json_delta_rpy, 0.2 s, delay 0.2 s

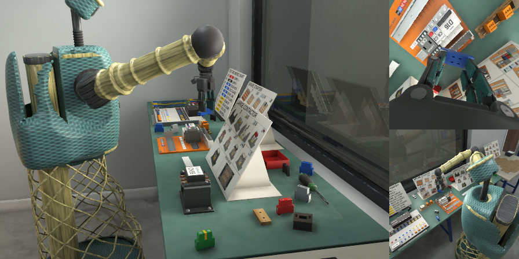R 608 -144 177, 0 1 -100, 97 25 0, 43. Base. Camera -171 -1756 565, 39 88 -27, 91 -41 -3

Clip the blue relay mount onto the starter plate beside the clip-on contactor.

{"arm": {"position": {"x": -29.4, "y": -31.2, "z": -16.3}, "rotation": {"roll": 0.0, "pitch": 0.0, "yaw": -9.6}, "grip": 0.28}}
